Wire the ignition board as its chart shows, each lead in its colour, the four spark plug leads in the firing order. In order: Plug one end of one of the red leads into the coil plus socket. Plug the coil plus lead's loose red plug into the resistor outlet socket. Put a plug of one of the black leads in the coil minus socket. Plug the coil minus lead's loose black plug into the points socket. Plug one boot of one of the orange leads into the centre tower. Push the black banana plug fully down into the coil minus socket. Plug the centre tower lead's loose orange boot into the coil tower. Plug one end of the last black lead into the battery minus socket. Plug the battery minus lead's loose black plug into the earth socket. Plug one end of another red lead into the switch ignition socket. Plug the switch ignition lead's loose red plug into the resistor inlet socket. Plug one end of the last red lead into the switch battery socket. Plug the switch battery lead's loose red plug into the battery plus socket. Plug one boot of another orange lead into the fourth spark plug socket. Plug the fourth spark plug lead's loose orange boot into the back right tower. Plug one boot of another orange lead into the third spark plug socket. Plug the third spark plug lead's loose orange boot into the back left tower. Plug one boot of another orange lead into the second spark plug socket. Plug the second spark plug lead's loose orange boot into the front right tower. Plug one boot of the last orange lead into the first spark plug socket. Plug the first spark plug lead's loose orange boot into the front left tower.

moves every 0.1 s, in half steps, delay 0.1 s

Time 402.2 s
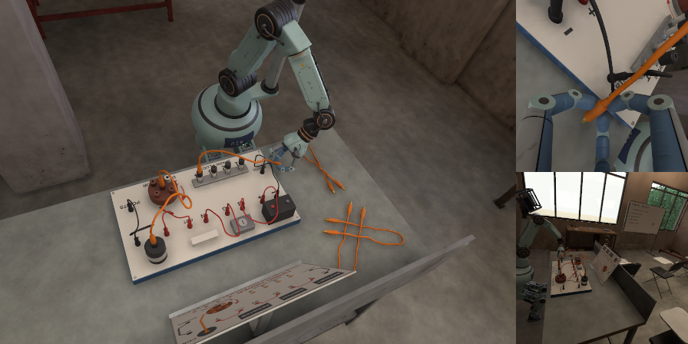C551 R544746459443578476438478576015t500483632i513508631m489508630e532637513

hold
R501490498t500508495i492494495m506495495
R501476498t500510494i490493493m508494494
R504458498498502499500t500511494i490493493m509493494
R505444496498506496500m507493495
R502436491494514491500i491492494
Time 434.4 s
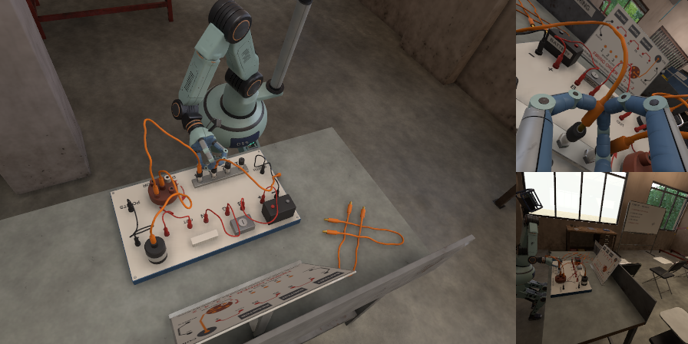C551 R493726436550518416417483447010t500483632i509507630m493507630e497638506

R496500509t500509494m498493499
R496500509t500509494i499494497m498493499
R493500510
R493500510m500493498
R494502508t500510495i493495495m507494494
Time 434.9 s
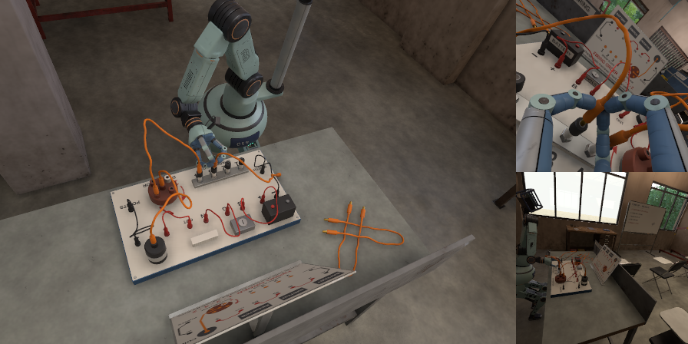C551 R491725438550518416417483447012t500482633i510507631m491507632e496637507

R495502506505500504500
R498502503511500506500
R499500502509500504500
hold
hold
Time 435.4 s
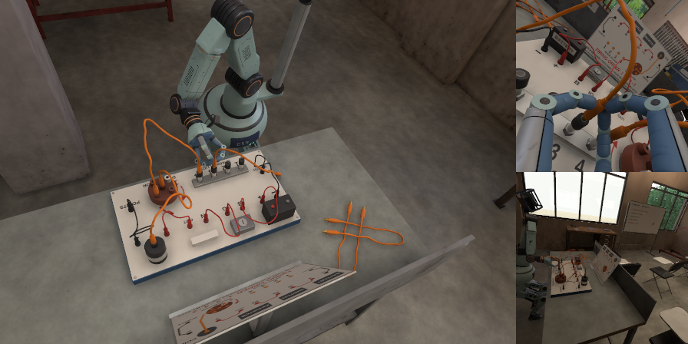C551 R491726439550523416417483446011t500483633i510508631m492508632e498636509

hold
R498502503
R498504503t500515491i487490490m512489488
R498506503t500522484i479486479m520485477
R499508502t500525481i476484474m521483473
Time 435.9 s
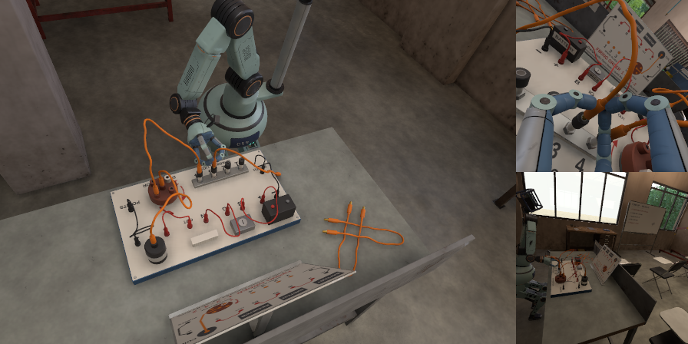C551 R491726439550523417417483446010t500483633i510508631m494509631e498636509

R497510500i476483474m519482474
R497512500
R497512500
R497512500
R497514500
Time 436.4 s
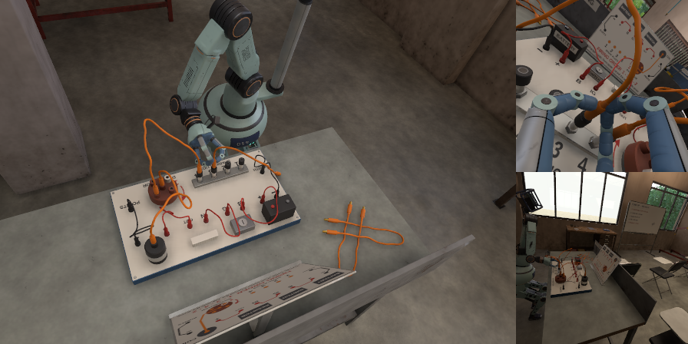C551 R491727440550523417417484446009t500485632i509508631m497509630e497636508

R496518499
R496520499
R496520499
R496518499t500524482i475483473m519481474
hold
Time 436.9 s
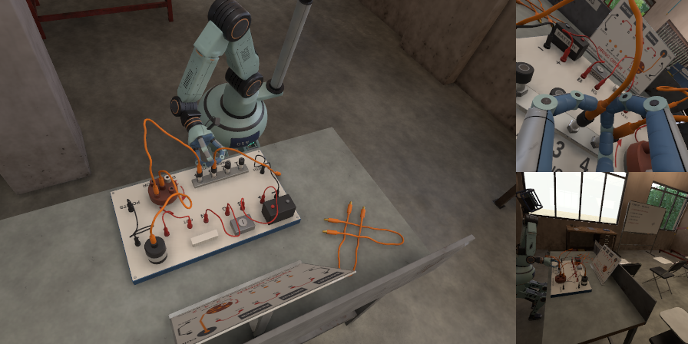C551 R491729440550523417417484446009t500485632i509508631m498509631e496637507

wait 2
R496512499i476483474m518482475
R496510499t500522484i477484477m517484477
R496506499t500517489i482487484m512487484
R496504499t500506496i495494495m500494495
R496500499t500496500i506501501m488501501
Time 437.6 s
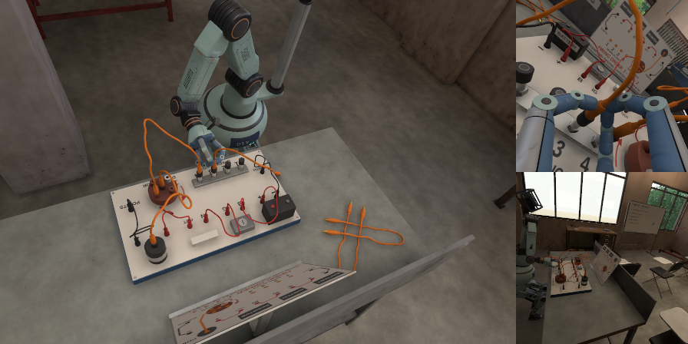C551 R491729440550524417417484446009t500485632i509508632m498509631e496637507

R496498499t500497500i507501501m487501502
Rt500494500i511503501m484503502
R499498502i509503501m490502501
R497496508t500496499i504502500m495501500
R492492514t500498500
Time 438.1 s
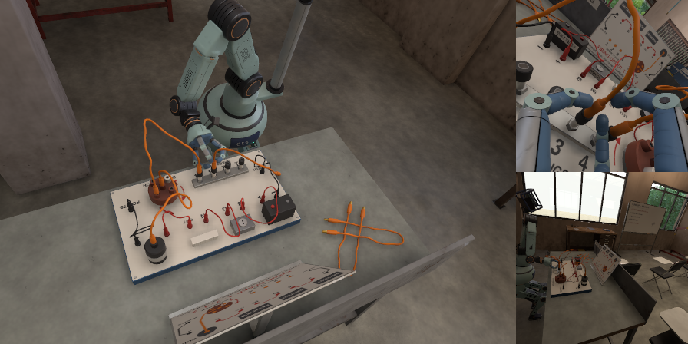C551 R490728440550524417417484446029t500478633i520511633m481511632e496637508

R487486520
R484478528i501501500m499501500
R481468536500498503500
R481460538498496506500m499501500
R489456534498490513500
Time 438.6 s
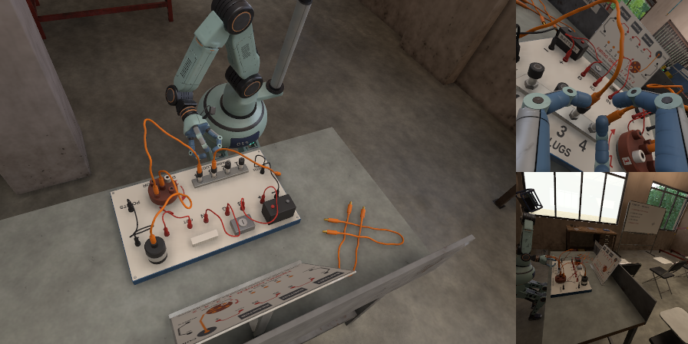C551 R486722448550524417418482445032t500476633i521512633m480512632e498634513

R498456529497482520500
R513462522496472532500
R524470518494464541500
R532476514493458542500
R539484512495454544500
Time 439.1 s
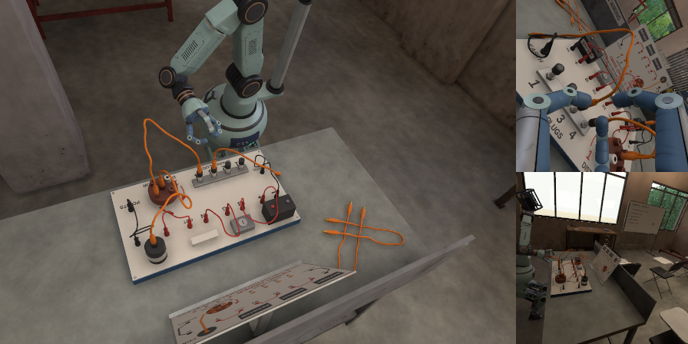C551 R489712455560537429442460430032t500476633i521512633m479512632e509630522

R542490511495450544500
R543494512494448541500
R543496510494446541500
R541496508494446538500
R541496506494446535500
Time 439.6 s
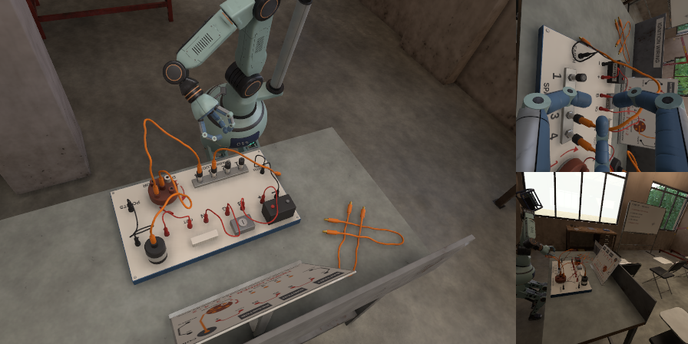C551 R501711459568560459501443418032t500476633i521512633m479512632e518629527

R543496502493444532500
R542498497493442530500
R542498494491442528500
R542498491490442527500
R542500491491440526500
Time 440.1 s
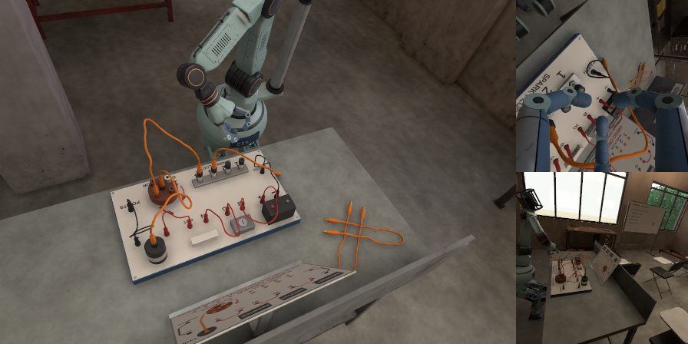C551 R512711460561578489558446439032t500476633i521512633m479512632e521629531

R544500491492440524500
R544500491490440523500
R544500491489440522500
R544500491489440522500
R546500492490438520500
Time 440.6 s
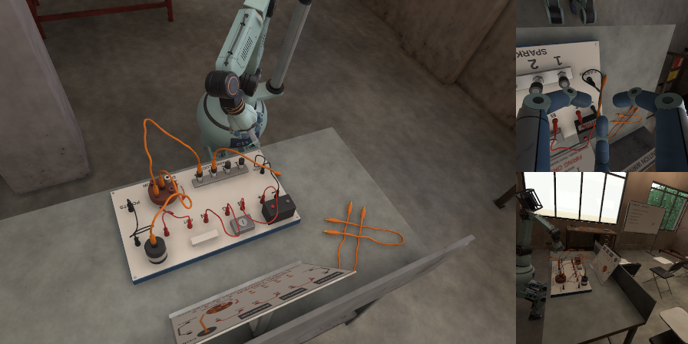C551 R524711458541591512591460490032t500476633i521512633m479512632e521629530

R545500494491438518500
R545504494491438518500
R543508492491438518500
R542516494494438518500
R538524496497438518500
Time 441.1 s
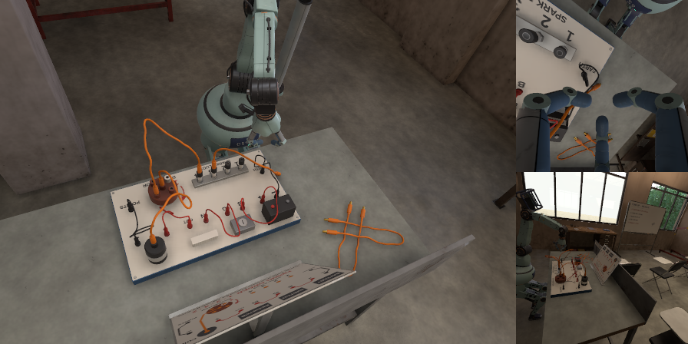C551 R535712457513597520585479548032t500476633i521512633m479512632e520629528

R534532495500438520500
R532538497502438521500
R532540497503438520500
R532540497504438521500
R530540497504440521500
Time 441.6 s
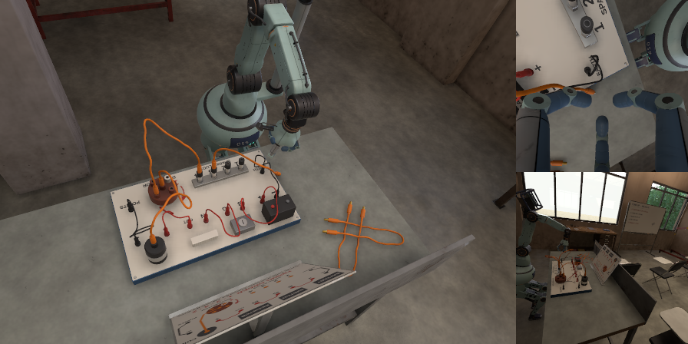C551 R543722455481596520546491588032t500476633i521512633m479512632e524632519

R530542497506438522500
R531540498506440522500
R530540500506440522500
R528540499508440523500
R528538499508442523500
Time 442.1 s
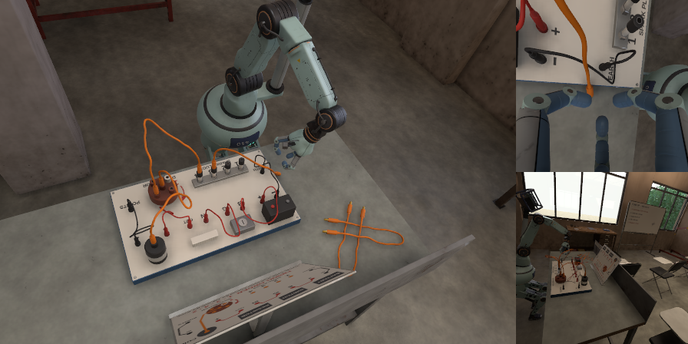C551 R550733454453588505490489599032t500476633i521512633m479512632e533636512

R524534501507450520500
R520528500508458516500
R513520500506470512500
R507512500502482507500
R504506501500492503500
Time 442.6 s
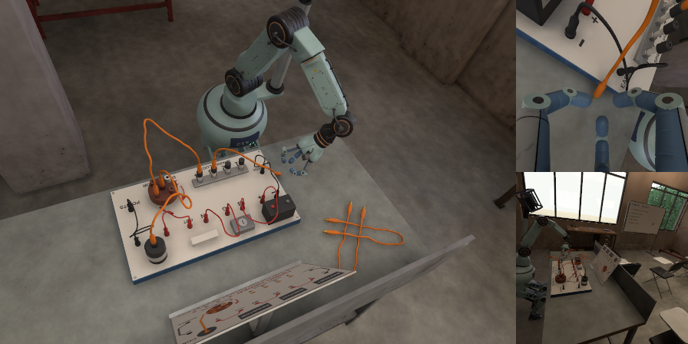C551 R555740454440579489456478587032t500476633i521512633m479512632e541640508

hold
hold
R484516501492492507500
R472534501485484516500
R463548502480478523500
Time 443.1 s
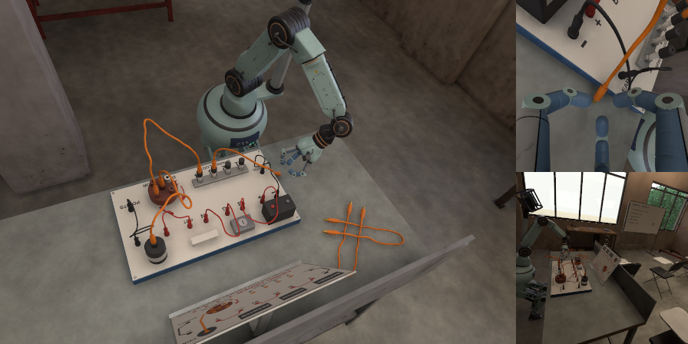C551 R553743454437576482451479585032t500476633i521512633m479512632e542640509

R459552502479474522500
R467540500486482515500
R483520500494492505500
R494508498
R497502500499500502500
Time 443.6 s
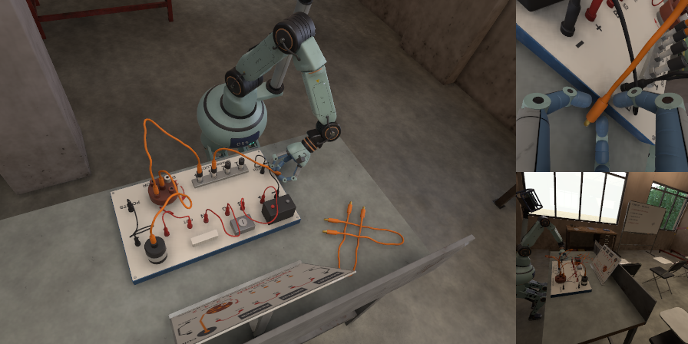C551 R545752453432563463441482579032t500476633i521512633m479512632e546643507

hold
hold
hold
hold
R500502500t500501499i499499499m501499499
R498504499t500504498i496497498m504497498
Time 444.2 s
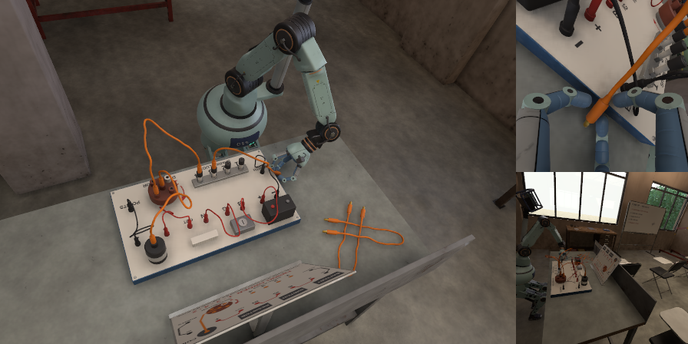C551 R545752453431563463441482579032t500476633i521512633m479512632e547643506

Rt500505500i496498500m504498500
Rm503498501
Rt500498501i500501501m500500501
Rt500501499i496498498m504498498
Rt500502500i498499500m501499500
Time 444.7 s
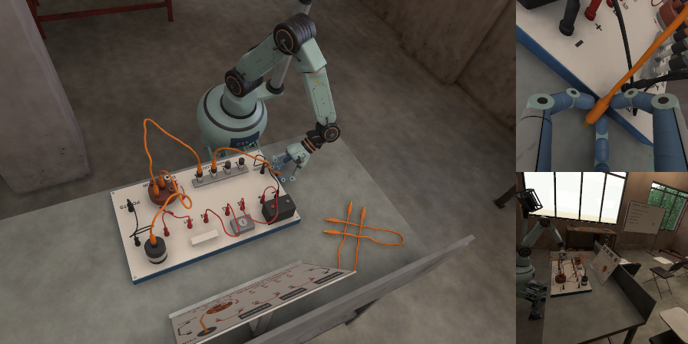C551 R545753453431563463441482579025t500480632i518510632m483510632e547644506

Rt500502499i497498499m503498499
Rt500505498i494497497m506496497
Rt500507496i491495494m509494494
Rm508495495
Rt500507497i493495496m507496496
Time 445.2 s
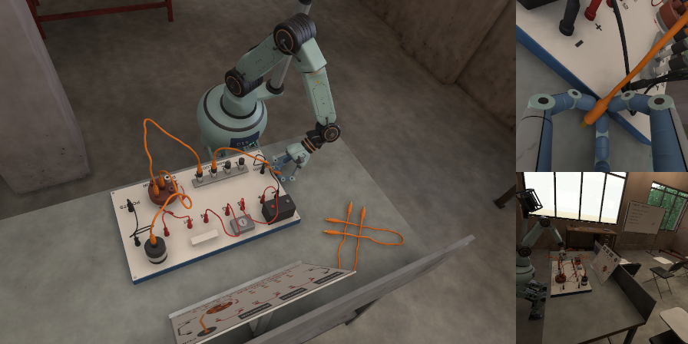C551 R545753453431563463441482579015t500482631i512508630m489507629e547644506

hold
hold
Rt500508496i493495496m504495497
hold
hold
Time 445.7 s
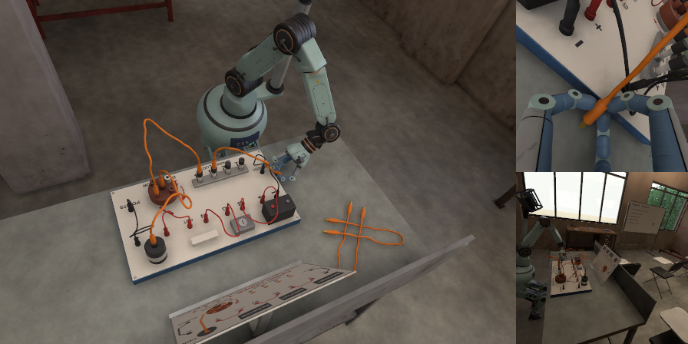C551 R545753453431563463441482579013t500483632i511508630m491507629e547644506

hold
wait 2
R500498500
R500496500
R500490500
R500484500
